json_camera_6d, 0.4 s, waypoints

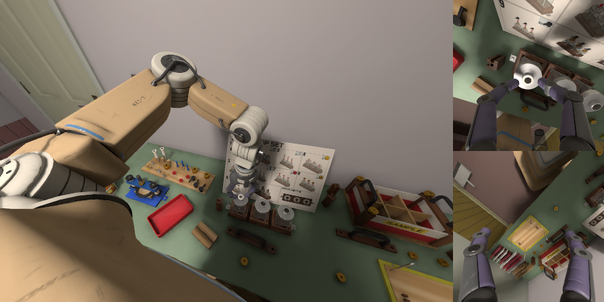R 407 243 125, 0 74 67, -38 -62 69, 126, tips 0 -74 146, 0 74 147. L 56 165 563, 0 74 67, 99 -9 10, 31, tips 0 24 146, 0 -24 147. Base. Head 38 42. Camera 621, 0 -74 -67
{"right": {"position": [0.407, 0.243, 0.125], "rotation": [-0.924, 0.259, -0.280, -0.382, -0.618, 0.687], "gripper": 0.126, "thumb": [0.000, -0.074, 0.146], "index": [0.000, 0.074, 0.147]}, "left": {"position": [0.056, 0.165, 0.563], "rotation": [-0.134, -0.667, 0.733, 0.991, -0.088, 0.101], "gripper": 0.031, "thumb": [0.000, 0.024, 0.146], "index": [0.000, -0.024, 0.147]}, "base": [0.000, 0.000, 0.000], "head": [0.656, 0.734]}

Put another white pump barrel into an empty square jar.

{"right": {"position": [0.407, 0.244, 0.125], "rotation": [-0.924, 0.259, -0.280, -0.382, -0.617, 0.688], "gripper": 0.126, "thumb": [0.000, -0.074, 0.146], "index": [0.000, 0.074, 0.147]}, "left": {"position": [0.046, 0.151, 0.560], "rotation": [-0.152, -0.665, 0.731, 0.988, -0.098, 0.116], "gripper": 0.031, "thumb": [0.000, 0.025, 0.146], "index": [0.000, -0.023, 0.147]}, "base": [0.000, 0.000, 0.000], "head": [0.656, 0.734]}
